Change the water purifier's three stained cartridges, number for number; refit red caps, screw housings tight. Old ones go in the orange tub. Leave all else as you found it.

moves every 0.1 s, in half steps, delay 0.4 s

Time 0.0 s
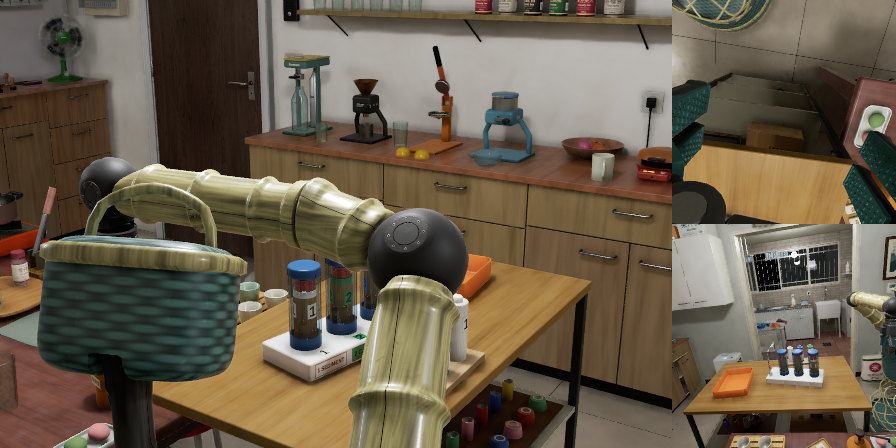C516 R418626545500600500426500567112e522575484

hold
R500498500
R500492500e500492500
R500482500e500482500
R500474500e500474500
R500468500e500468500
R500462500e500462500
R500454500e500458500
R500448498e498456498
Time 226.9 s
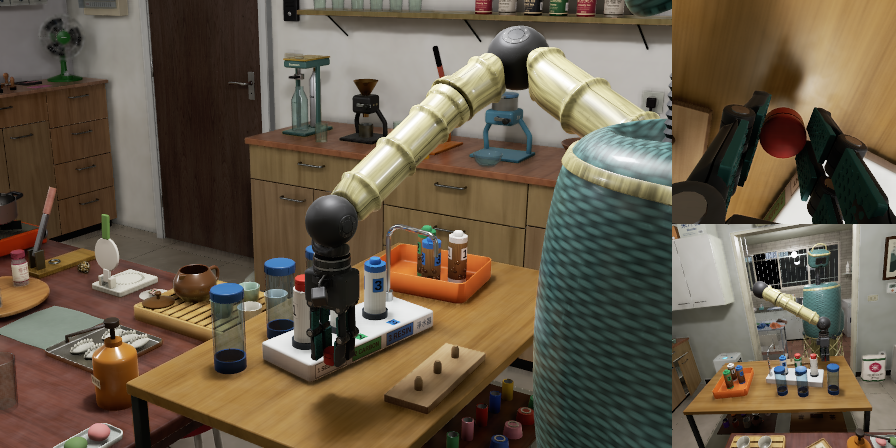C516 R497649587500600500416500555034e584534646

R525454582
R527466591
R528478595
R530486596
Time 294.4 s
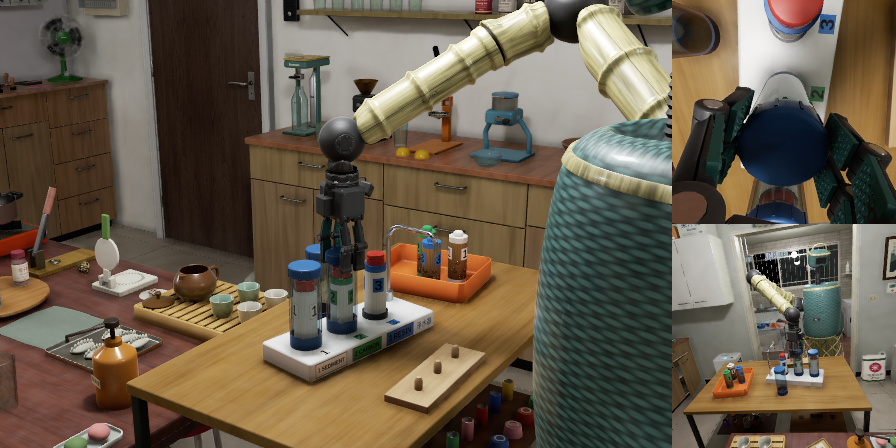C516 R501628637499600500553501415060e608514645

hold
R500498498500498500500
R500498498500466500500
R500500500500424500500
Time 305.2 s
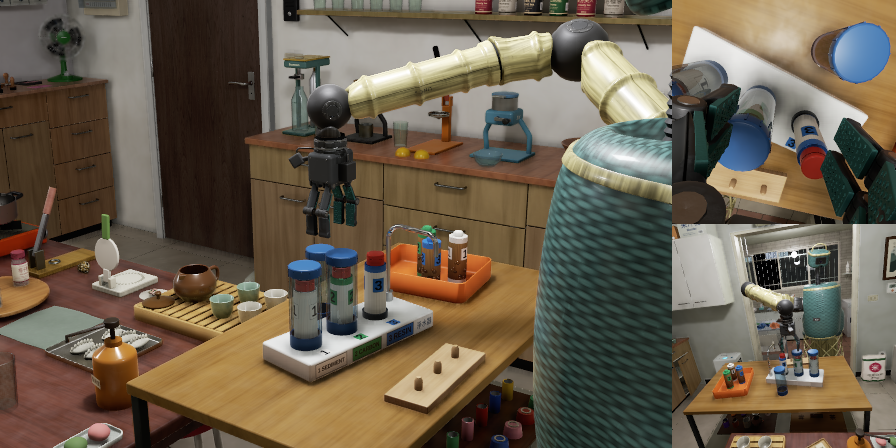C516 R496615651500600500549500587079e614533657

R489512535500406500500
R489512535500404500500
R487512534500404500500
R487514534500404500500
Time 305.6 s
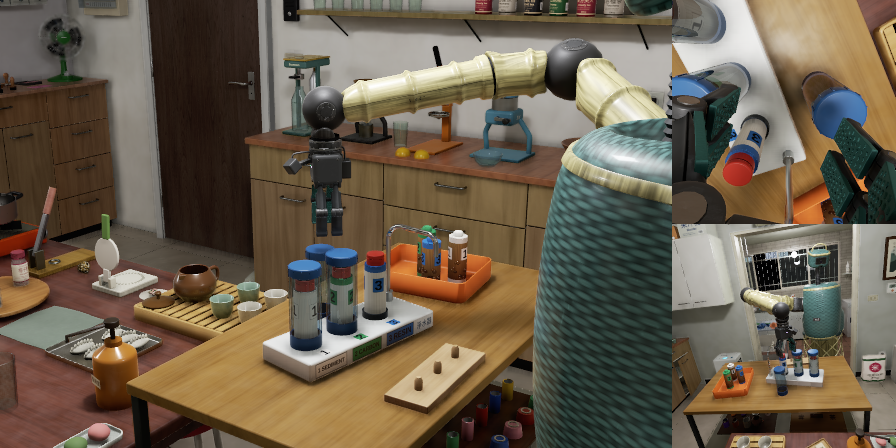C516 R493617659500600500478500598079e613543661

R488518530500406500500
R488520528502404502500
R492522521502404502500
R495522515500412500500
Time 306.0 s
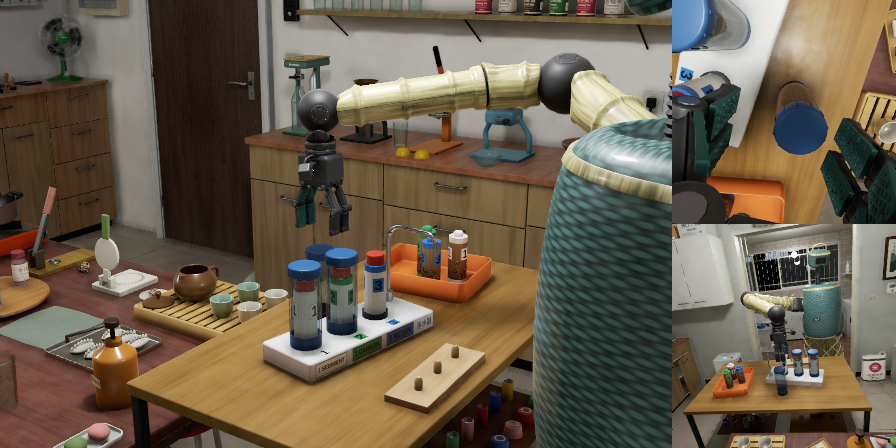C516 R491619666500600500425500566079e610550662

R497512507500446500500
hold
hold
R502498498500500500500
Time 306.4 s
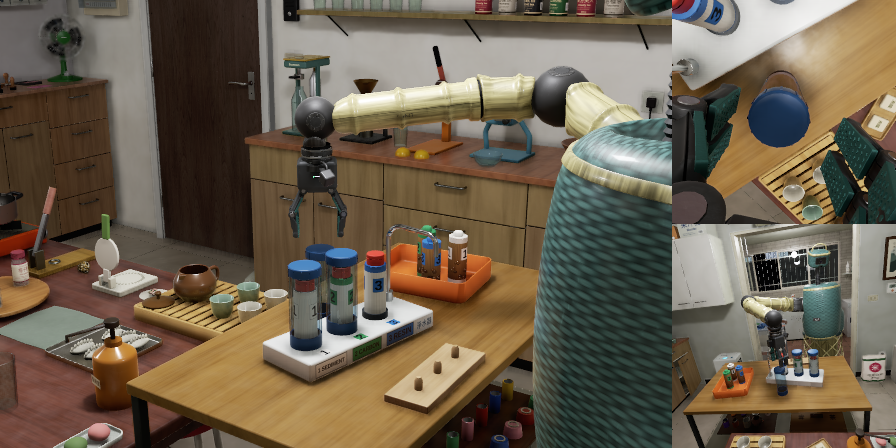C516 R489624673500600500400500490079e608556664

hold
hold
R502516500500468500500
R506534501500434500500
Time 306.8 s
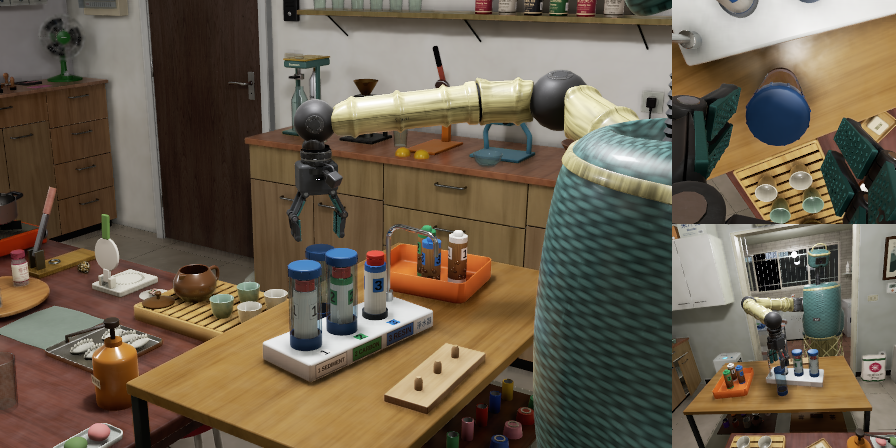C516 R488625673500600500403500475079e608558664

R506550501500424500500
R504556501500428500500
R500542500500446500500
R500524498500466500460
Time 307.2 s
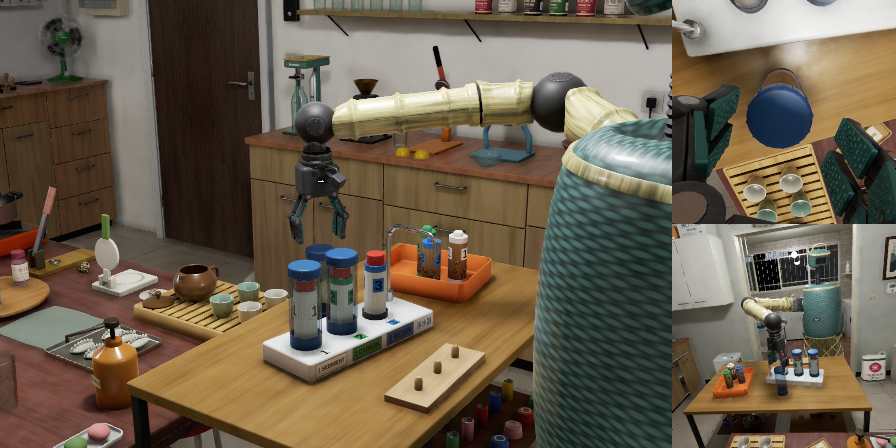C516 R489628673500600500409500458079e608559664

R500510498502482500460
R500502500502496500460
R500500500500500500460
R500500500500500500490
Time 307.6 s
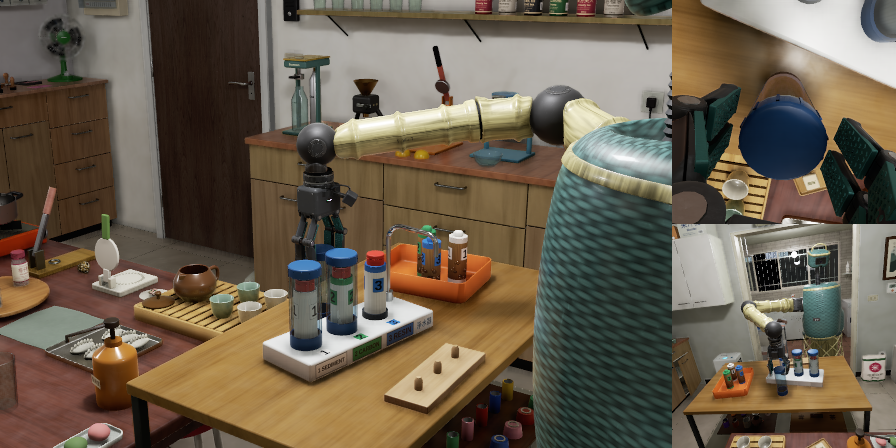C516 R489638674500600500438500422079e609565665

R500500498500500500490
R500500498500500500490
hold
hold
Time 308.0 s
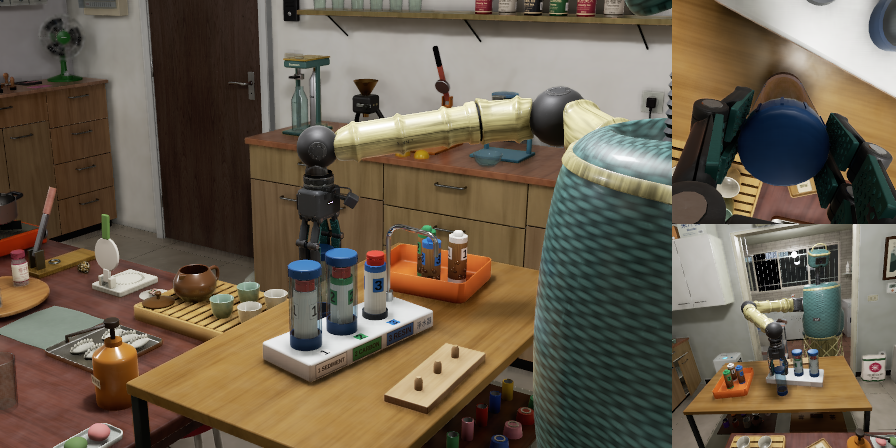C516 R489639674500600500442500419060e609566665

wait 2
R498478500
R498452500500496500500
R500422498500490500500e507472497
R505402495500486500500
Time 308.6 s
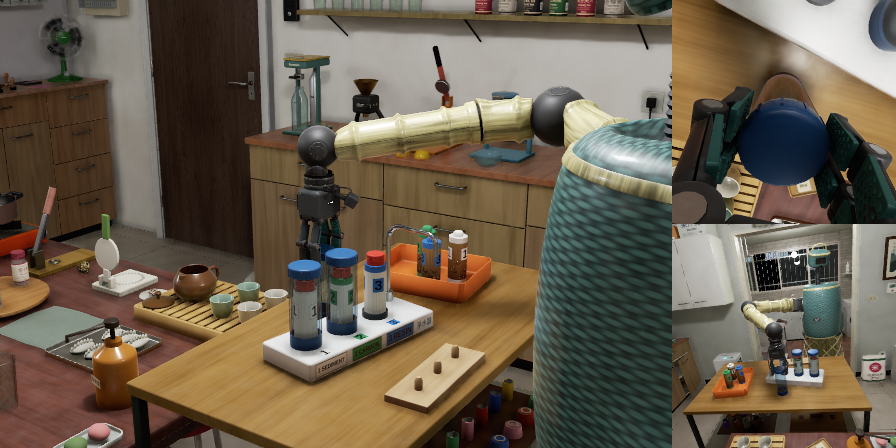C516 R490639674500600501442500419060e609566665

R507394493500484500500
R512396490500482500500
R517400485498482500500
R527404479500482498500
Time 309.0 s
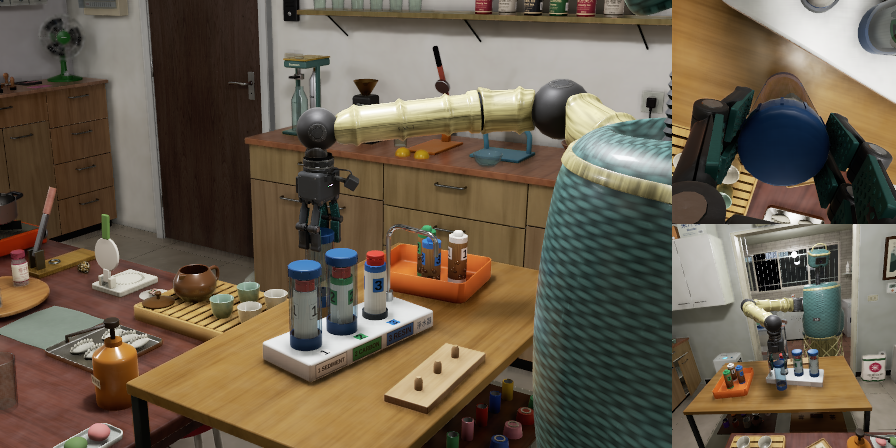C516 R489629674500600500445500417060e609562665

R539410469500482498500
R552422461500484500500
R566442452498484500500
R576462445498482500500
